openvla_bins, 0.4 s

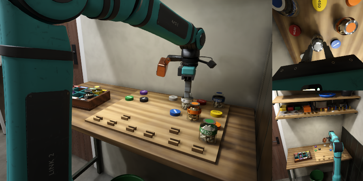R 221 13 749, 2 95 31, -37 30 -88, 35. Camera 331, -2 -95 -31

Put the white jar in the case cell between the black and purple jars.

106 78 116 128 128 128 57
